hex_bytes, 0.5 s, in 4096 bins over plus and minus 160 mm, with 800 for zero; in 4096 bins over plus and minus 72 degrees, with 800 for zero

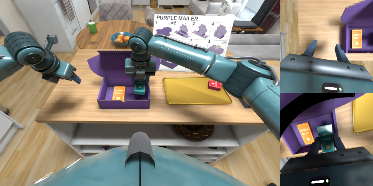R 2 391 406, -1 99 16, 100 1 0, 45. L -279 347 382, -2 88 47, 97 14 -21, 60. Base. Head 0 49. Camera 1366, 0 75 66, 100 0 0

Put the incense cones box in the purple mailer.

7C86BCBB07FC8057FAADF800800800800800800741800800800800800
